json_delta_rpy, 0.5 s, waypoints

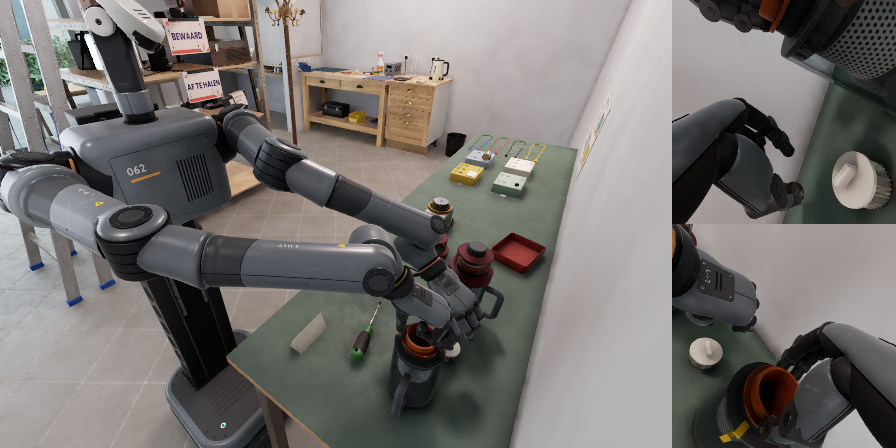R 714 129 185, 3 -2 -100, 91 41 2, 53, tips 17 12 124, 27 81 125, 6 83 125, -14 43 56. L 760 272 103, 42 25 -87, -83 49 -25, 16, tips 17 -24 123, 26 -69 125, 6 -44 75, -13 -40 67. Camera 821 -255 686, -53 64 -56, 77 64 0

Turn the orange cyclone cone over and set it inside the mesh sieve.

{"right": {"position": {"x": -0.2, "y": 0.0, "z": 0.1}, "grip": 0.41, "thumb": {"thumb_x": 0.0, "thumb_y": -1.0, "thumb_z": 0.0}, "index": {"index_x": 0.0, "index_y": -1.0, "index_z": 0.0}, "middle": {"middle_x": 0.0, "middle_y": -1.0, "middle_z": 0.0}, "ring": {"ring_x": 0.0, "ring_y": 0.0, "ring_z": -0.1}}, "left": {"position": {"x": -11.5, "y": -8.8, "z": -15.4}, "rotation": {"roll": -0.4, "pitch": 0.3, "yaw": 0.0}, "grip": 0.09, "thumb": {"thumb_x": 0.0, "thumb_y": -5.0, "thumb_z": 0.0}, "index": {"index_x": -1.0, "index_y": 5.0, "index_z": 0.0}, "middle": {"middle_x": 0.0, "middle_y": 0.0, "middle_z": -0.2}, "ring": {"ring_x": -0.2, "ring_y": 0.3, "ring_z": -0.7}}}
